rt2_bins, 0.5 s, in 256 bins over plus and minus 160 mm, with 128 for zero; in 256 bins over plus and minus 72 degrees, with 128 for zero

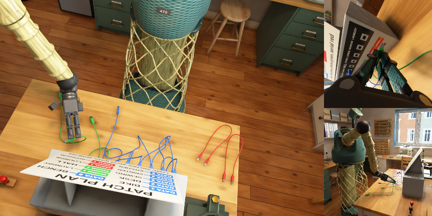R 717 -251 130, 82 35 -46, -38 -27 -89, 11. Base. Camera 1090 76 1146, -50 1 -86, -19 98 12

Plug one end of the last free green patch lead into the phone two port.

0 133 169 102 144 107 180 254 128 128 128
